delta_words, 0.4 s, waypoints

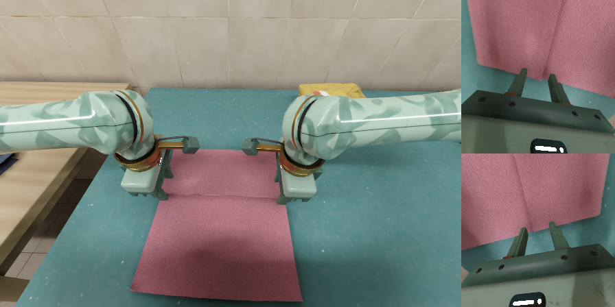R 114 362 209, -1 99 12, 4 -12 99, 44. L -151 360 218, 1 99 12, -4 12 -99, 44. Base. Head 0 49. Camera 399, 0 75 66, 100 0 0

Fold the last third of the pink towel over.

R down 1 near 2 tipnear 1 L near 2 tipnear 1 B500500500 E500500
